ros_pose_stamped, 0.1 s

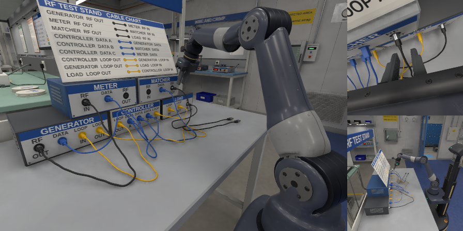R 632 -241 202, 41 -4 -91, -9 -100 0, 25. Base. Camera 87 426 319, 63 -71 -33, -74 -67 2
pose: {position: {x: 0.6322, y: -0.2412, z: 0.2019}, orientation: {x: 0.977, y: -0.042, z: 0.209, w: 0.010}}
gripper: {position: 0.0245}
base: {forward: 0.0000, left: 0.0000, turn_left: 0.000}

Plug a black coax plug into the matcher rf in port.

pose: {position: {x: 0.5961, y: -0.2659, z: 0.1894}, orientation: {x: 0.962, y: -0.177, z: 0.205, w: 0.039}}
base: {forward: 0.0002, left: -0.0001, turn_left: 0.001}
